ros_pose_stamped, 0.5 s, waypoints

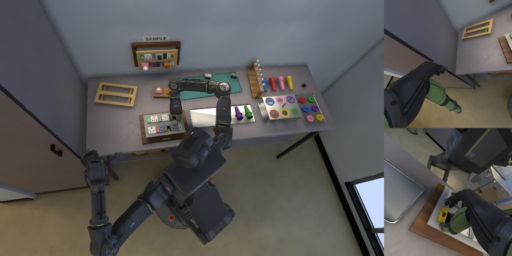R 378 -183 79, 0 -1 -100, -88 47 0, 49, tips 14 14 125, 23 78 126, 6 78 126, -10 43 56, -22 41 51. L 303 357 305, 0 0 -100, -100 0 0, 96, tips 15 12 123, 21 -106 124, 4 -106 125, -13 -107 122, -28 -104 102. Base. Camera -131 301 1377, 26 -35 -90, -63 -77 11
right_pose: {position: {x: 0.3783, y: -0.1833, z: 0.0785}, orientation: {x: 0.515, y: -0.857, z: 0.004, w: 0.003}}
right_gripper: {position: 0.0487}
right_thumb: {thumb_x: 0.0135, thumb_y: 0.0141, thumb_z: 0.1246}
right_index: {index_x: 0.0233, index_y: 0.0776, index_z: 0.1257}
right_middle: {middle_x: 0.0059, middle_y: 0.0780, middle_z: 0.1257}
right_ring: {ring_x: -0.0100, ring_y: 0.0427, ring_z: 0.0558}
right_little: {little_x: -0.0219, little_y: 0.0414, little_z: 0.0509}
left_pose: {position: {x: 0.3029, y: 0.3574, z: 0.3051}, orientation: {x: 0.707, y: -0.707, z: 0.000, w: 0.001}}
left_gripper: {position: 0.0960}
left_thumb: {thumb_x: 0.0150, thumb_y: 0.0120, thumb_z: 0.1231}
left_index: {index_x: 0.0211, index_y: -0.1057, index_z: 0.1242}
left_middle: {middle_x: 0.0040, middle_y: -0.1062, middle_z: 0.1253}
left_ring: {ring_x: -0.0126, ring_y: -0.1069, ring_z: 0.1215}
left_little: {little_x: -0.0282, little_y: -0.1044, little_z: 0.1022}
base: {forward: 0.0000, left: 0.0000, turn_left: 0.000}

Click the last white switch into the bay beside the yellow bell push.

right_pose: {position: {x: 0.4374, y: -0.2360, z: 0.1096}, orientation: {x: 0.274, y: -0.962, z: 0.004, w: 0.001}}
right_gripper: {position: 0.0559}
right_thumb: {thumb_x: 0.0149, thumb_y: 0.0107, thumb_z: 0.1244}
right_index: {index_x: 0.0233, index_y: 0.0819, index_z: 0.1252}
right_middle: {middle_x: 0.0060, middle_y: 0.0828, middle_z: 0.1252}
right_ring: {ring_x: -0.0099, ring_y: 0.0406, ring_z: 0.0646}
right_little: {little_x: -0.0217, little_y: 0.0399, little_z: 0.0580}
left_pose: {position: {x: 0.3027, y: 0.3576, z: 0.3051}, orientation: {x: 0.707, y: -0.707, z: 0.000, w: 0.000}}
base: {forward: -0.0007, left: -0.0005, turn_left: 0.000}
